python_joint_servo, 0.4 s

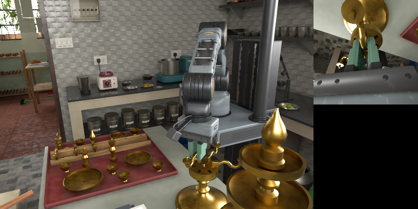R joints -51 43 72 0 67 16, 412 427 193, -2 -3 -100, 57 -82 1, 11. Torso joints 569. Base. Camera 727 946 528, -34 -89 -31, -93 37 -3
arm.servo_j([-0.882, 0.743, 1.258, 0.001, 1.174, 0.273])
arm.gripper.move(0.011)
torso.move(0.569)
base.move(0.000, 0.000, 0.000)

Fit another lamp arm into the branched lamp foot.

arm.servo_j([-0.883, 0.780, 1.250, 0.008, 1.138, 0.285])
arm.gripper.move(0.000)
